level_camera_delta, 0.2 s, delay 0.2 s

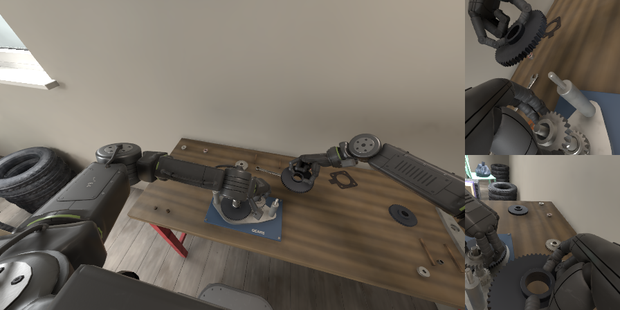R 219 448 322, -39 85 -34, -65 0 76, 20, tips 16 17 92, 14 61 92, 5 38 52, -8 36 47, -18 35 43. L 89 505 270, 0 100 0, -77 0 -64, 39, tips 12 -11 104, 19 -63 105, 4 -63 105, -9 -36 47, -18 -35 43. Base. Camera 1427, 0 72 69, 100 0 0

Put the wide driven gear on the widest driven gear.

R500498500500500500485t503525487i504476486m500500500r500499500l501499501 L500541499500500500485t500481497i499511498m501509497r500501500l500500500 B500500500
